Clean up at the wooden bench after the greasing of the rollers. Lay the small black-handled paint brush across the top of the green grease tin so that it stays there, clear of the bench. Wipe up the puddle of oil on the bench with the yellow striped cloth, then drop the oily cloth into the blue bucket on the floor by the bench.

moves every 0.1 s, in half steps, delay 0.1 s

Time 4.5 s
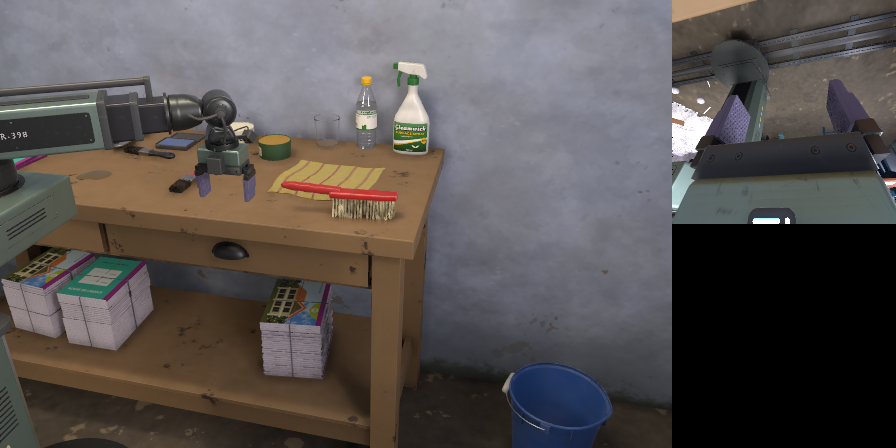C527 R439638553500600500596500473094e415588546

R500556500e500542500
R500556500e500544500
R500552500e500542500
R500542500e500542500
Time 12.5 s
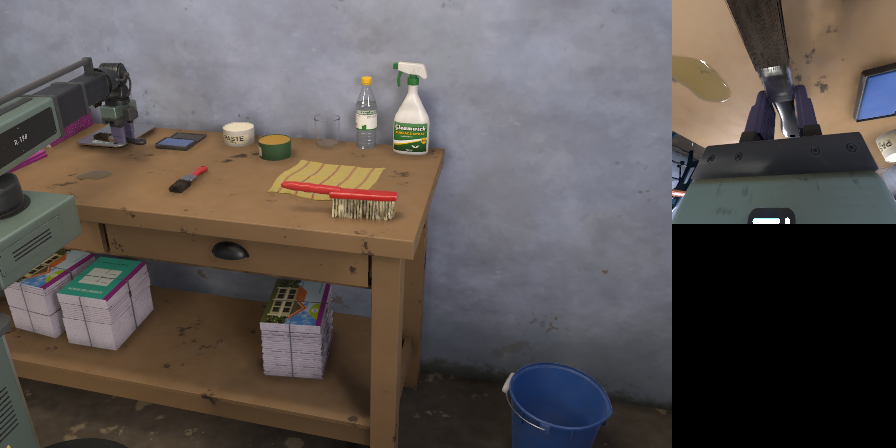C527 R341644682500600500538500593026e338595657

hold
hold
R500500500
hold
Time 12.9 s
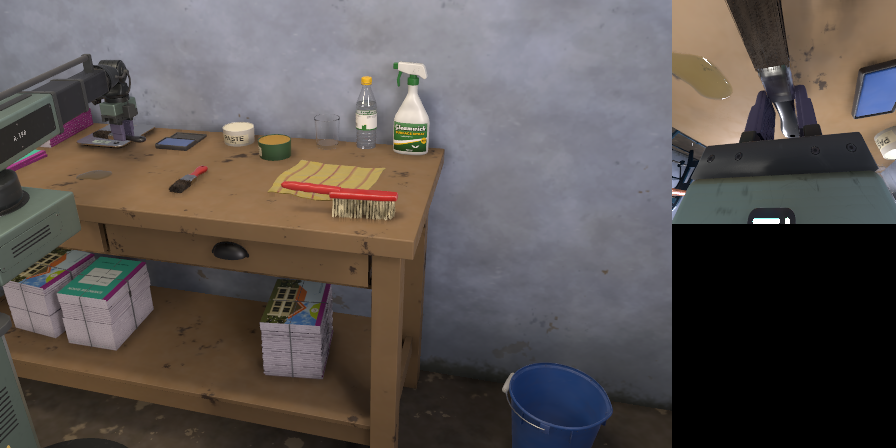C527 R341644682500600500538500593026e338595657

R509500501
R530500500500502500500
R561500500500506500500
R594500501500510500500
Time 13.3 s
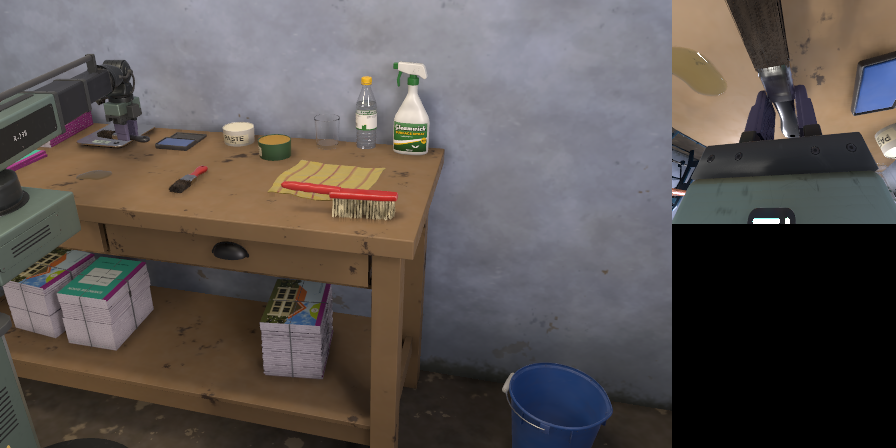C527 R348644682500600500540500592026e344595657

R616500500500512500500
R624500501500512500500
R624500501502512499500
R624500501502512499500
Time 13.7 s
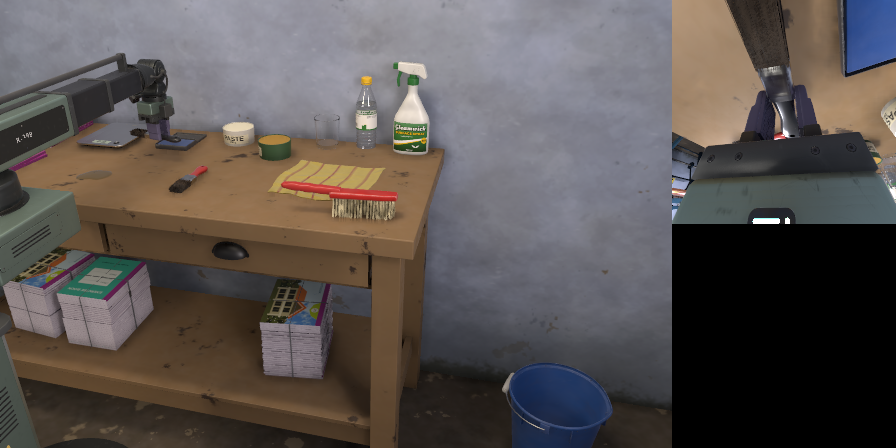C527 R378644682499600500549500587026e367595658

R624500499499514498500
R624500499499514498500
R623500502499512498500
R624500501499512498500
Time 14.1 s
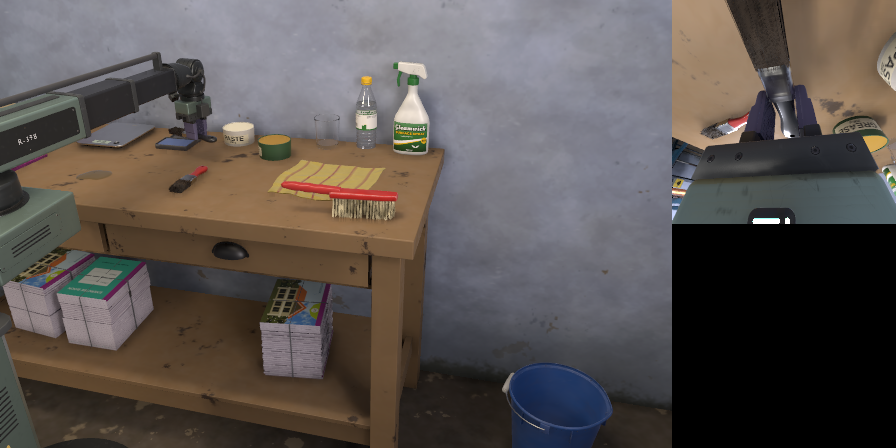C527 R401644682500600500556500583026e391595659

R624500501500512500500
R623500502502512499500
R623500502501512497500
R622500500499512498500
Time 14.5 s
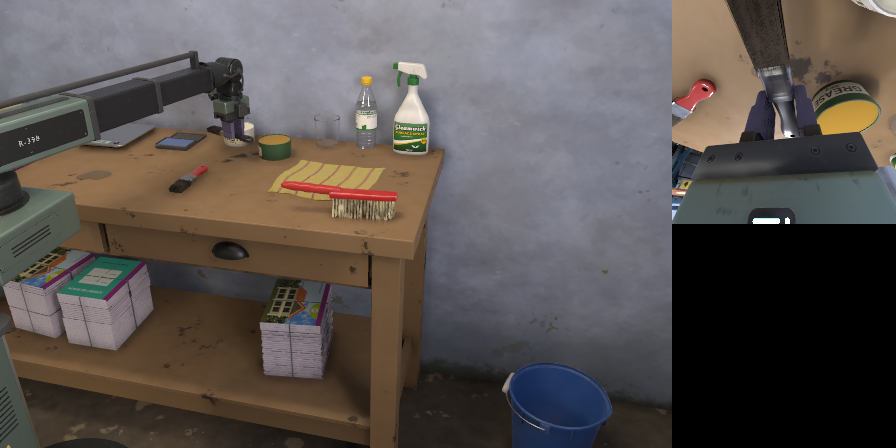C527 R429644682500600500564500577026e416595661

R620500501500512500500
R607500502500512500500
R588500501499510498500
R561500500
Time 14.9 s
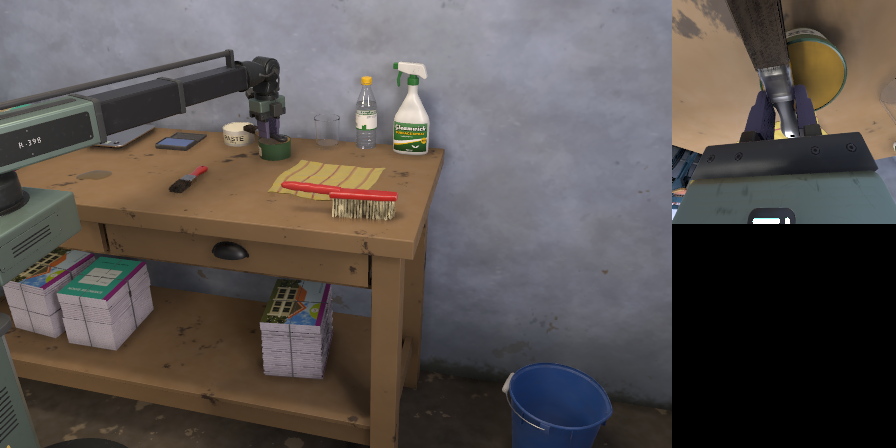C527 R453644682500600500570501571026e437595663

R535500500502502499500
hold
R502500499500502500500
hold
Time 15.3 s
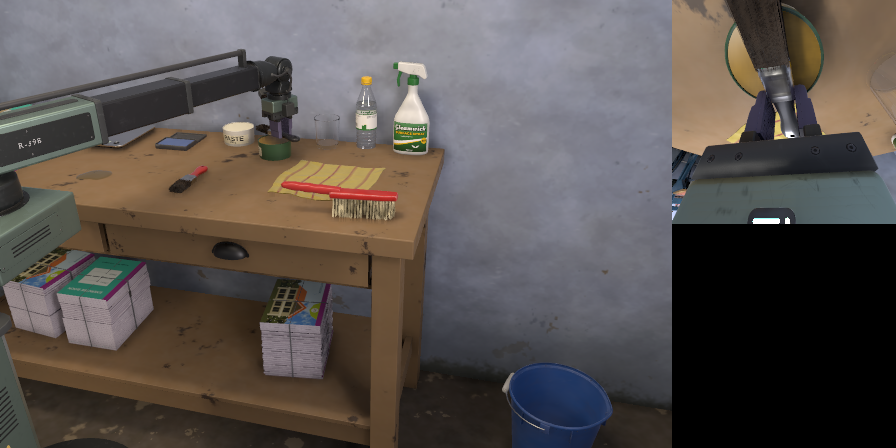C527 R457644682500600500571500570026e442595662

hold
hold
hold
R501502502
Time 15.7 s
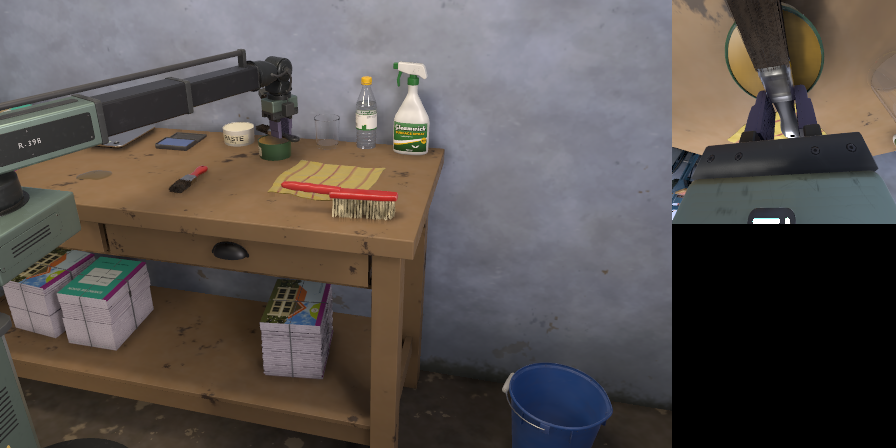C527 R457644682500600500571500570026e442595663

R501506502
R500508500
R497508499
R500508500
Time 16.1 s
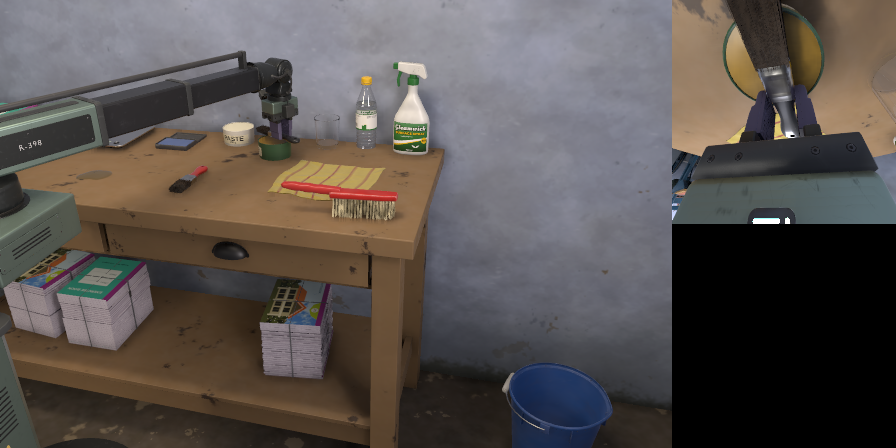C527 R457645682500600500571500570026e442596663

R500508500
R500508500
R500508500
R500506500
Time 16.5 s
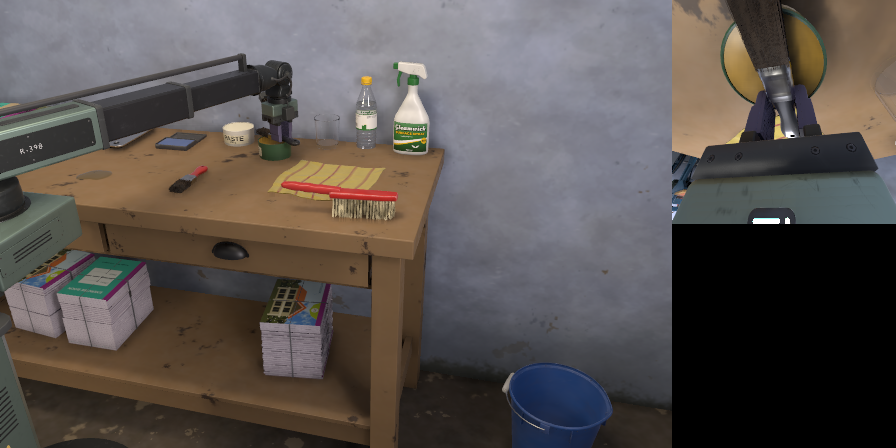C527 R457647682500600500571500570026e442598663

R500506500
R500500500
hold
hold
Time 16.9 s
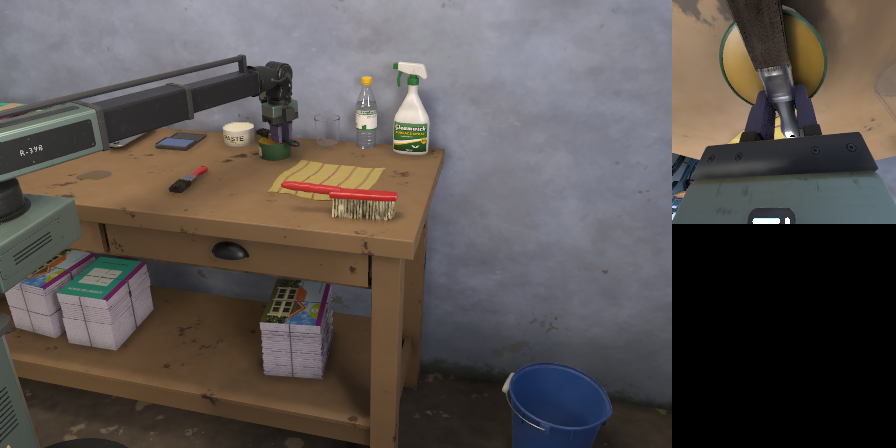C527 R457647682500600500571500570026e442598663

hold
hold
R500500500500500500521
hold
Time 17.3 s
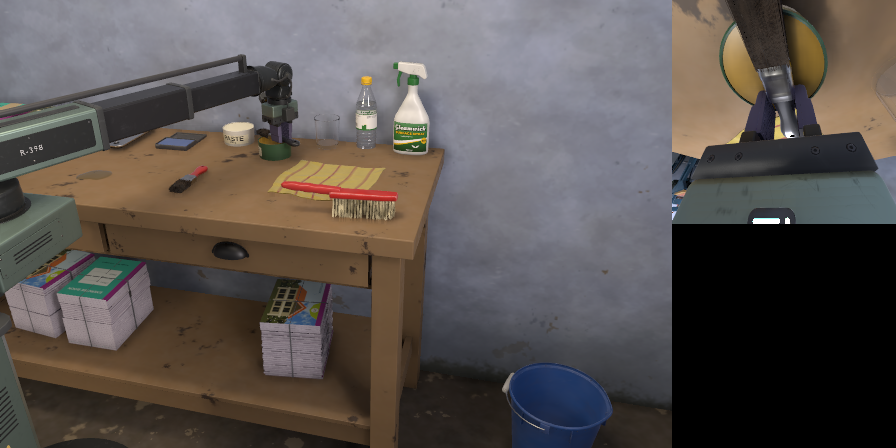C527 R457647682500600500571500570026e442598663

hold
hold
hold
hold
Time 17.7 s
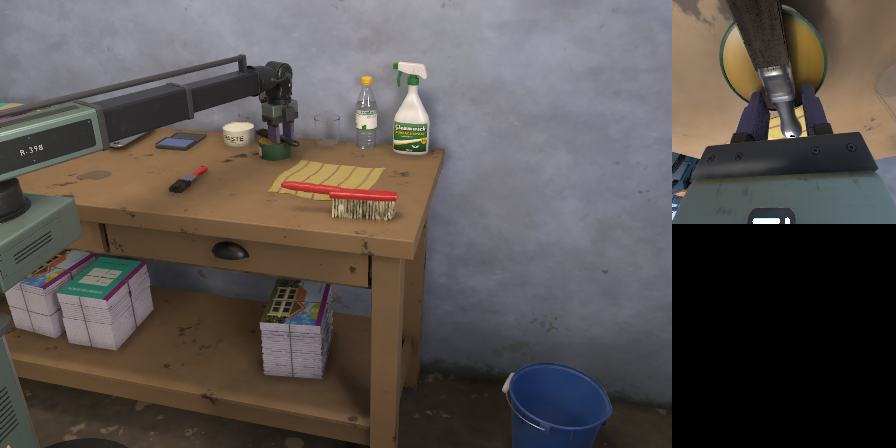C527 R457647682500600500571500570047e442598663

hold
hold
R500496500
R500486500e500486500
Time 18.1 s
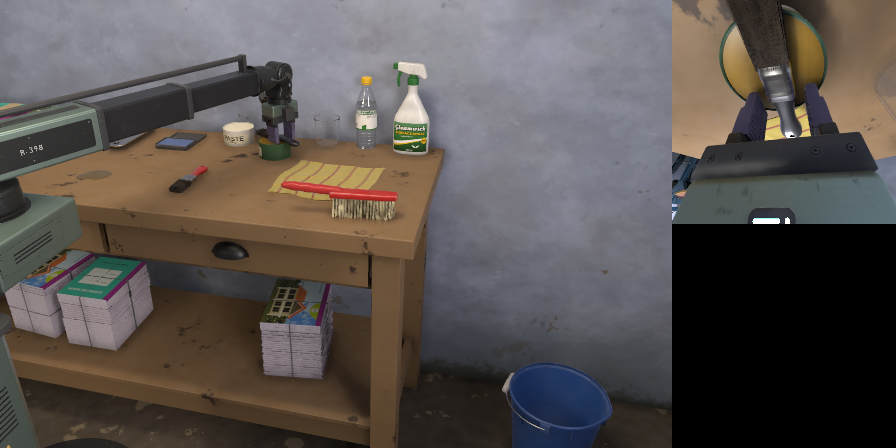C527 R457647682500600500571500570047e442598663

R500472500e500472500
R500464500e500464500
R500468500e500468500
R500482500e500482500
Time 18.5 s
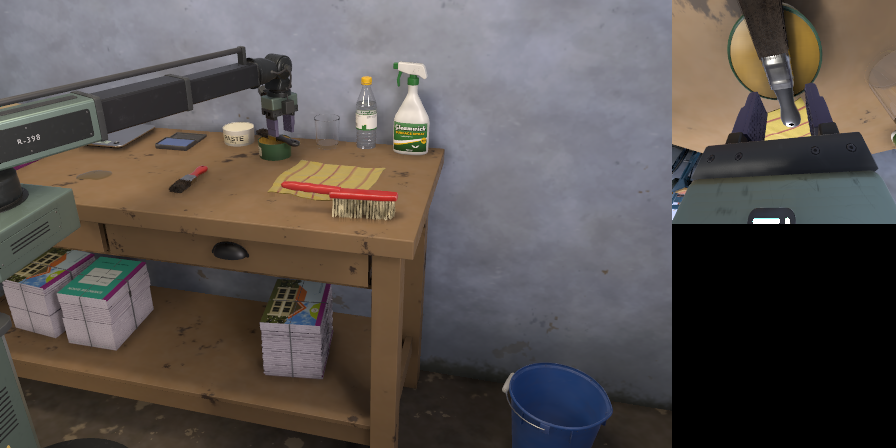C527 R457640682500600500571500570047e442591663

hold
hold
R514502481
R530500459
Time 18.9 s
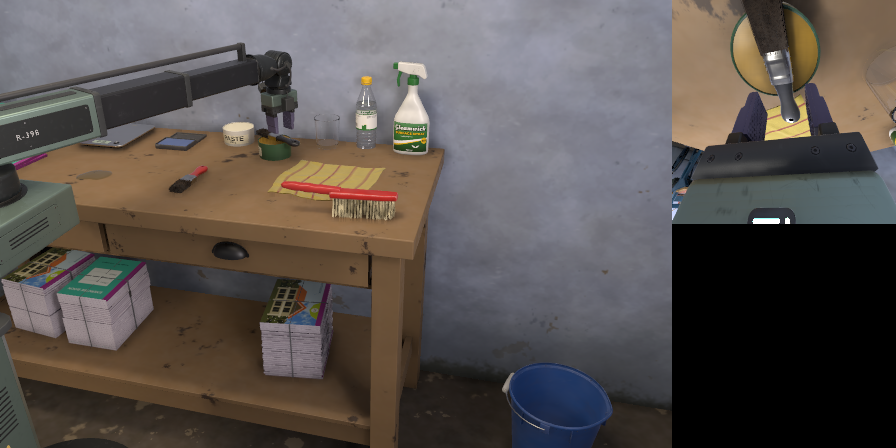C527 R459640679500600500571500570047e443591661

R546500435
R558500418500500500540
R562500410500500500540
R563500410500500500540
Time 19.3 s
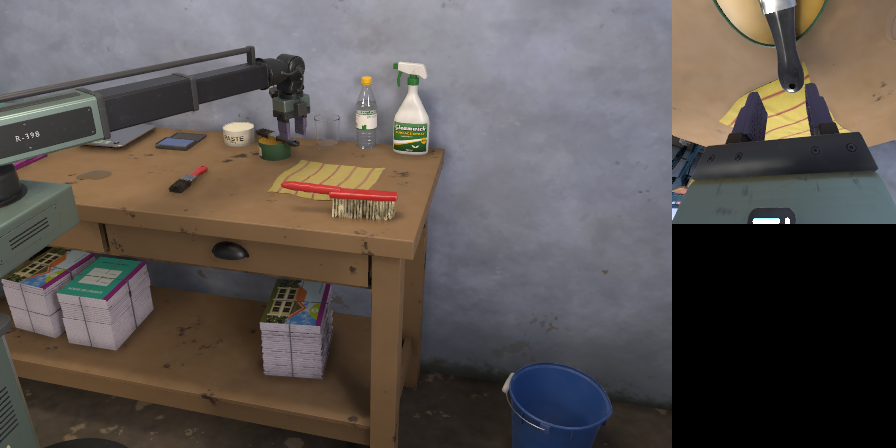C527 R472640661500600501571500570048e453591646

R563500410500500500540
R564500411499500498540
R561500415
R555500420
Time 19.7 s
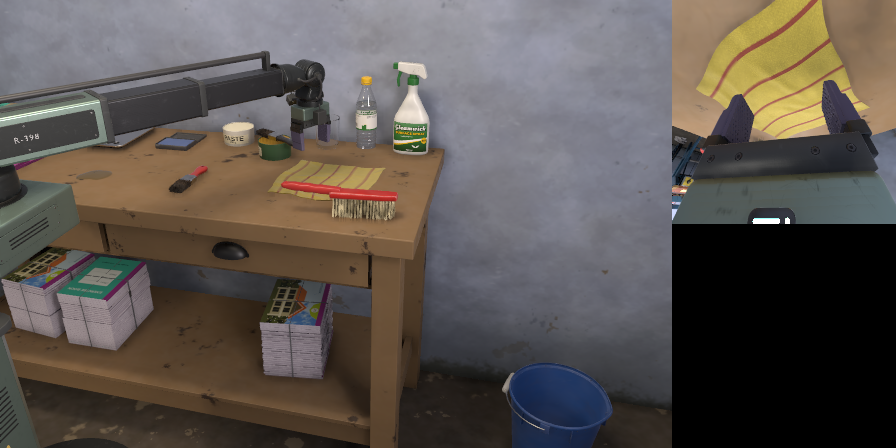C527 R484640644500600501571499570094e464591628

R540500441498500501500
R525500463
R513500484
R504500494
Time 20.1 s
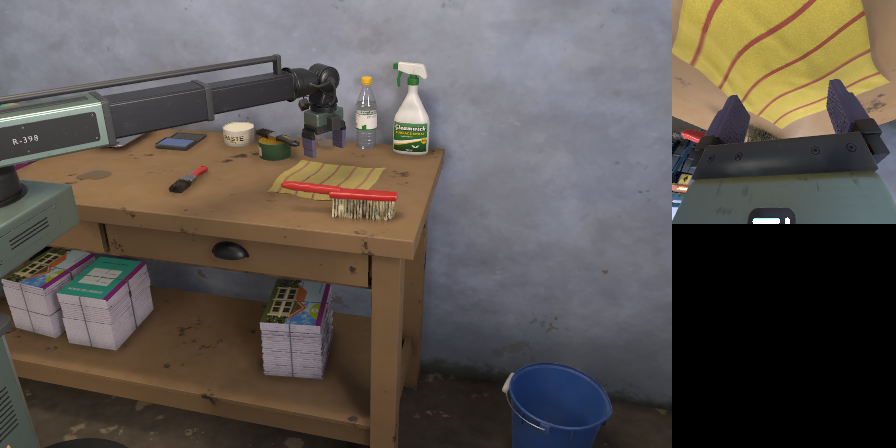C527 R490640635500600500571500570094e470591620

hold
hold
R499504503
R499516503e500516500
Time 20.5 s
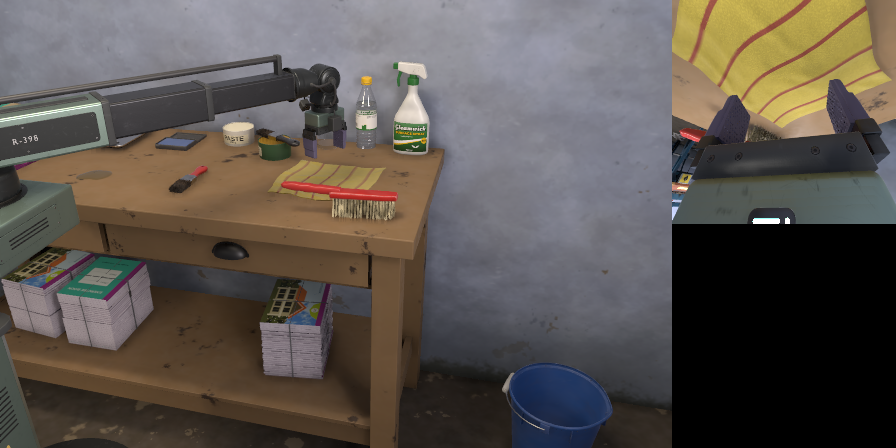C527 R490640635500600500571500570094e470591620

R500532500e500532500
R500548500e499540498
R500556500e500544500
R500556500e500544500
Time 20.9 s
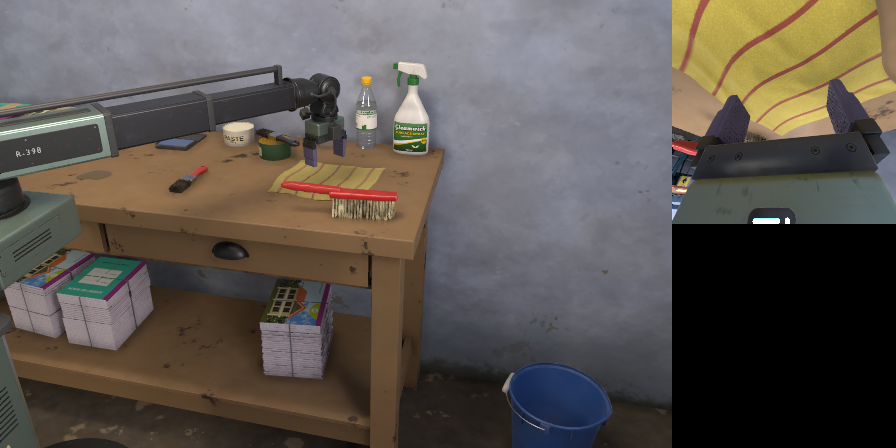C527 R490648635500600500571500570094e470600620

R500556500e500542500
R500554500e500542500
R500546500e500542500
R500530500e500530500
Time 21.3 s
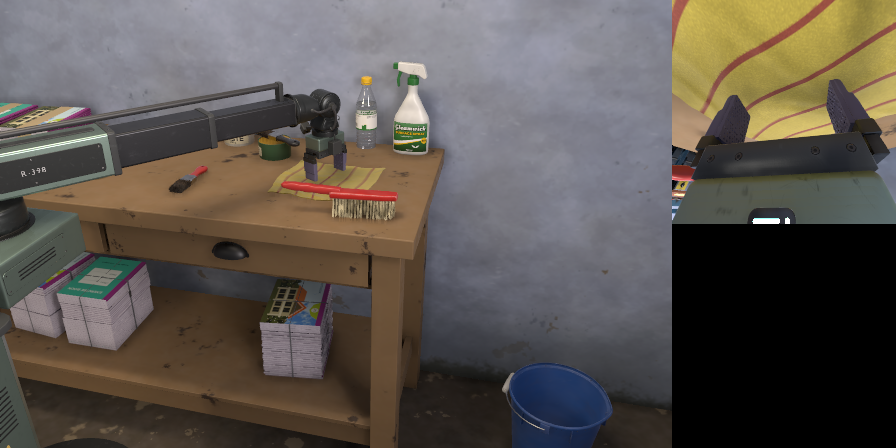C527 R490659635500600500571500570094e470609620

hold
hold
hold
hold
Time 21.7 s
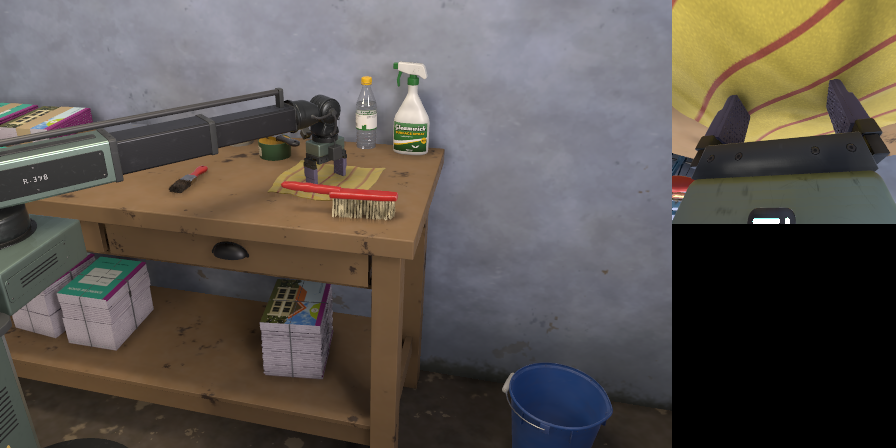C527 R490659635500600500571500570094e470611620

hold
hold
R500502500
R500506500
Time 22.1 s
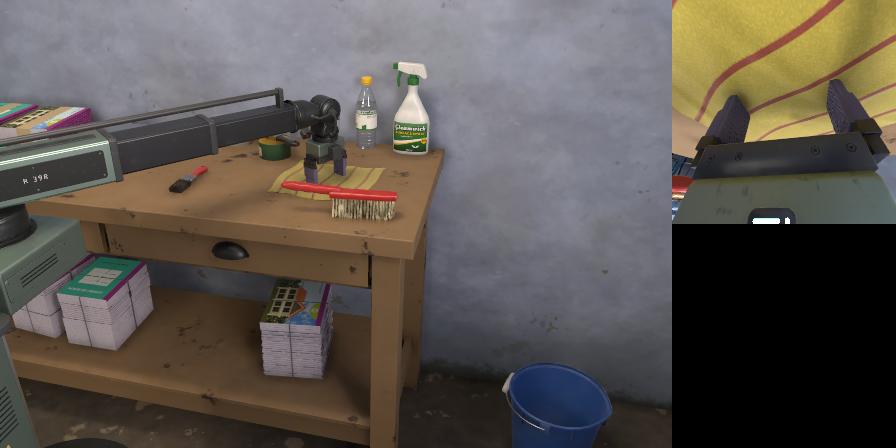C527 R490660635500600500571500570094e470611620

R500506500
R500504500
R500500500
hold
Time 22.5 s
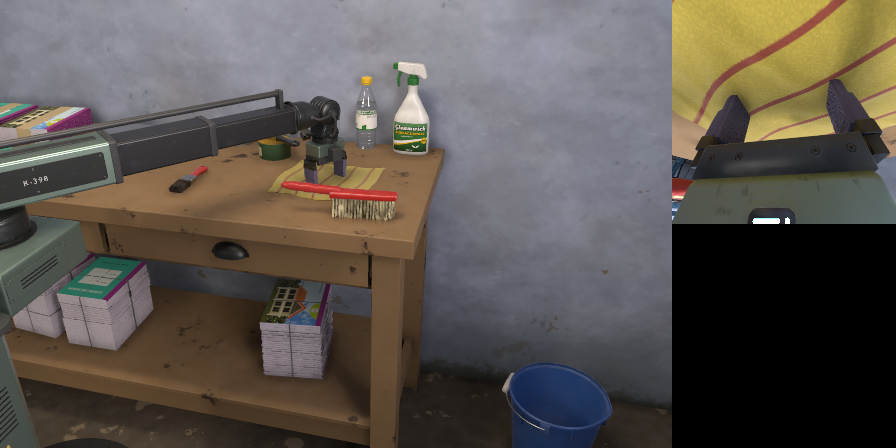C527 R490660635500600500571500570094e470612620

hold
hold
hold
R498500501500500500486
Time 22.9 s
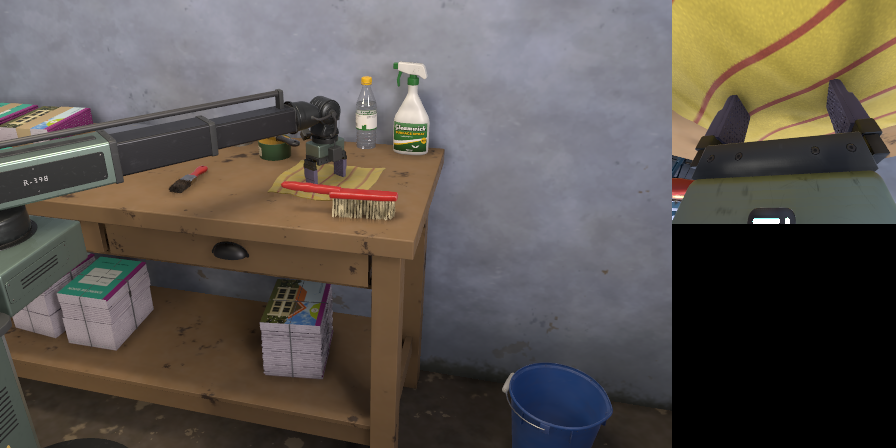C527 R490660635500600500571500570094e470612620

R498500501500500500490
R498500501500500500490
R496500500500500500490
R496500500500500500490
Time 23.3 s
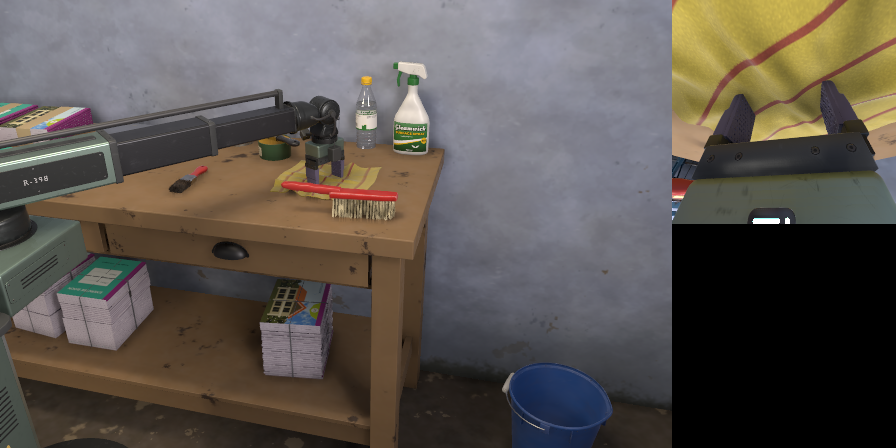C527 R490660635500600500571500570080e469612620

R498500501500500500490
R498500501500500500490
R496500502500500500490
R496500502500500500490
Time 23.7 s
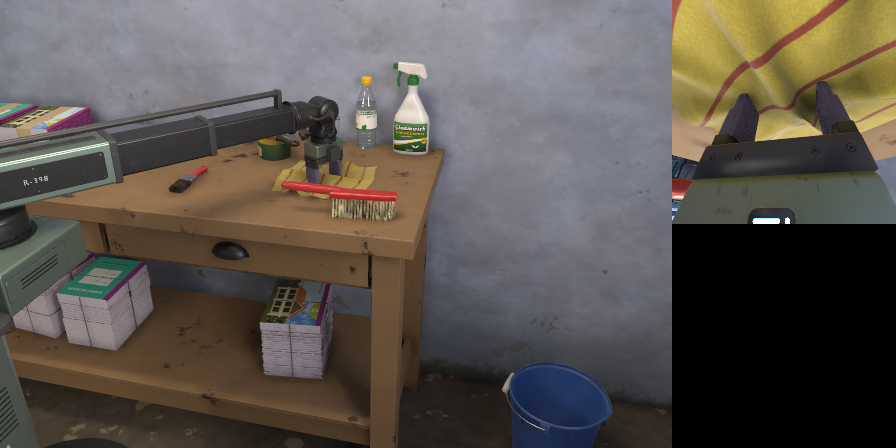C527 R489660635500600500571500570068e469612621

R497500499500500500490
R497500499500500500490
R496500500500500500490
R496500502500500500490
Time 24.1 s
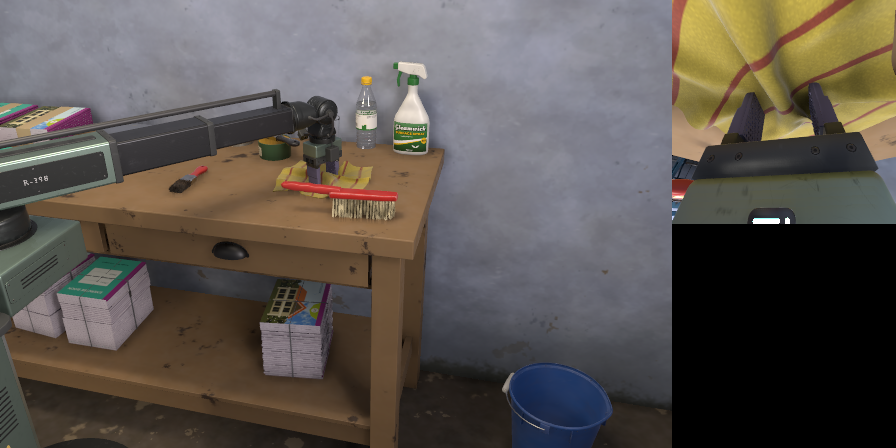C527 R488660635500600500571500570050e468612620

R498500501500500500490
R498500501500500500490
R500500500500500500490
R500500500500500500490
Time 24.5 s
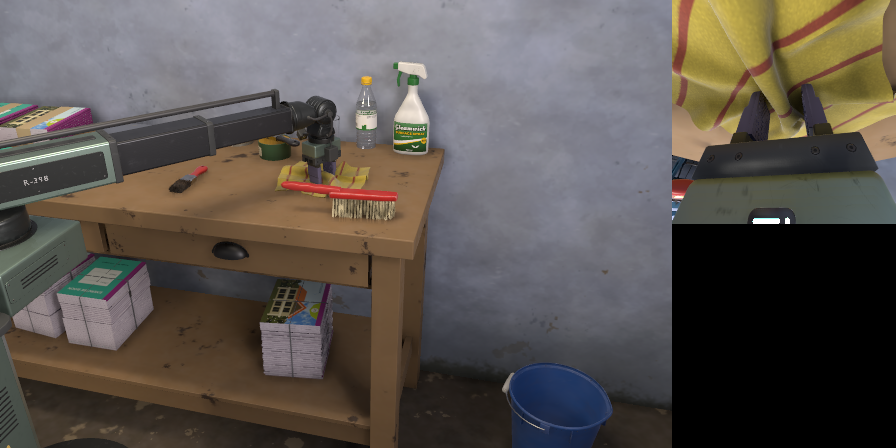C527 R488660635500600500571500570040e468612621

R500500500500500500490
R500500500500500500490
R500500500500500500490
R500500500500500500490
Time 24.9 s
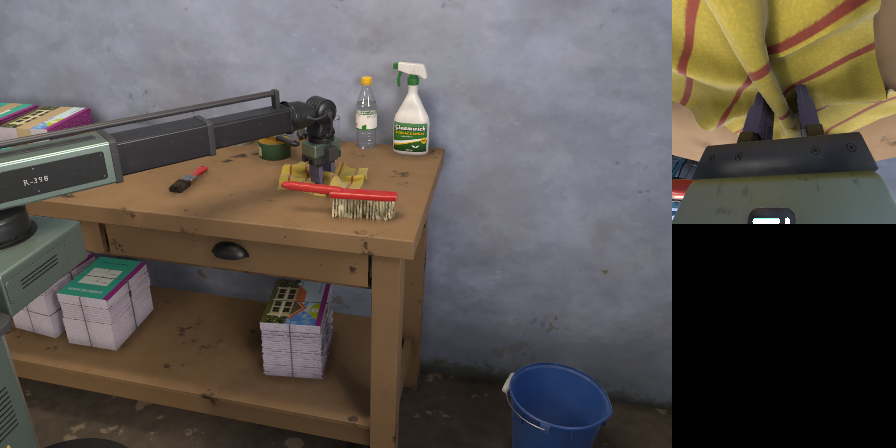C527 R488660635500600500571500570030e468612621

R500500500500500500490
hold
hold
hold
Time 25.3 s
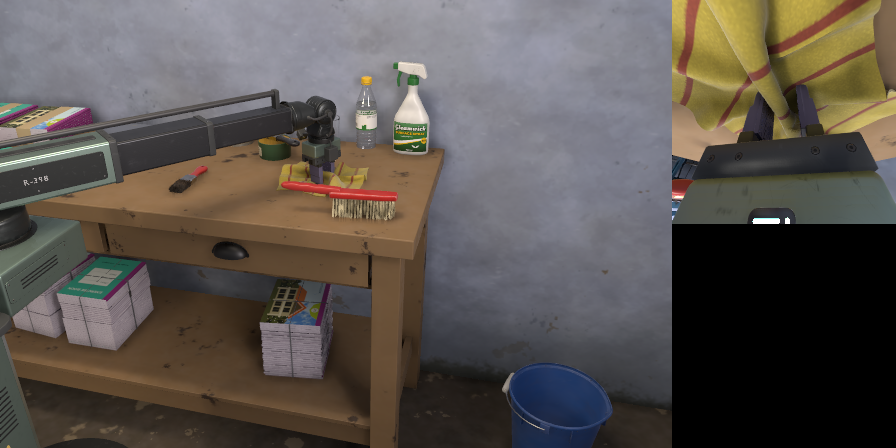C527 R488660635500600500571500570020e468612621

R500500500500500500490
R500500500500500500490
R502500499500500500493
R502500499500500500495
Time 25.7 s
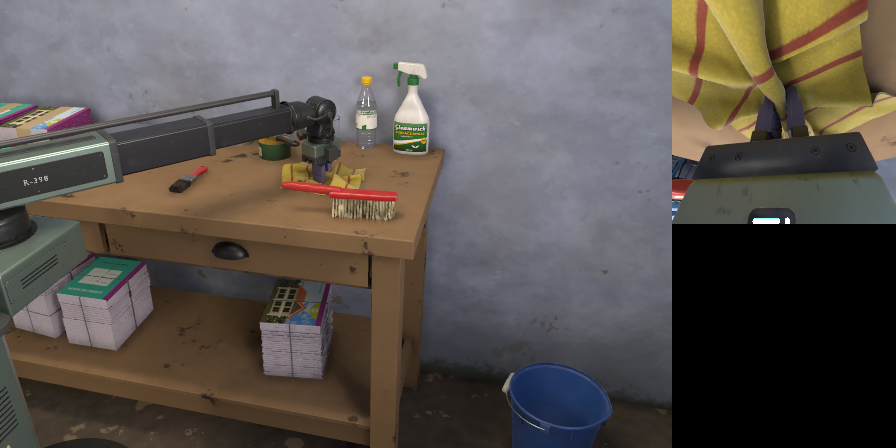C527 R488660635500600500571500570002e468612620

hold
hold
hold
hold
